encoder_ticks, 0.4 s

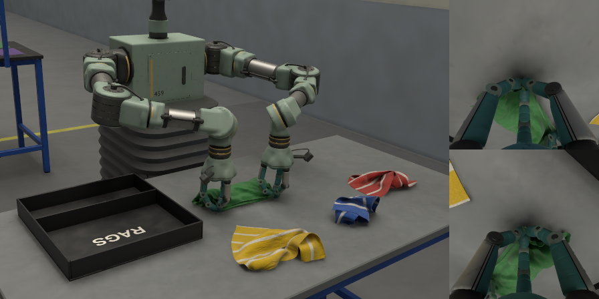R joints 87 24 -97 89 -122 98 35, 531 -100 16, 0 0 -100, -100 0 0, 0, tips 0 -5 147, 8 7 147, -7 3 144. L joints 87 22 -97 85 -122 98 33, 544 95 15, -1 0 -100, 100 0 -1, 1, tips 0 4 146, 4 -8 146, -11 -5 143. Torso joints 344. Base. Camera 1580 -872 655, -75 56 -34, 59 81 4
3040,2322,941,3063,658,3159,2451,0,0,-5,147,8,7,147,-7,3,144,3034,2300,949,3013,656,3166,2424,1,0,4,146,4,-8,146,-11,-5,143,344,0,0,2048

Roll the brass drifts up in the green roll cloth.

3071,2330,947,3089,668,3182,2457,30,0,20,129,-24,-14,119,19,-11,123,3064,2311,954,3042,669,3191,2428,26,0,-20,128,-24,14,119,15,8,125,344,0,0,2048
